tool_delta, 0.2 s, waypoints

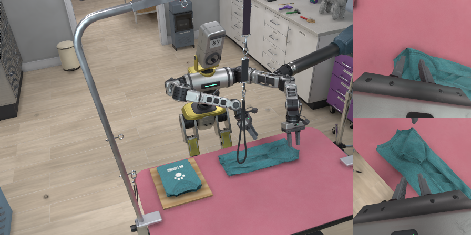R 333 1197 1504, 51 79 -33, -29 -21 -94, 30. L 517 1195 1418, 5 94 -34, -94 -7 -32, 36. Base. Camera 2189, -4 57 82, 100 8 0

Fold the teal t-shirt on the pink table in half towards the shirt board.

R524475516502506504500 L504496507500499501500
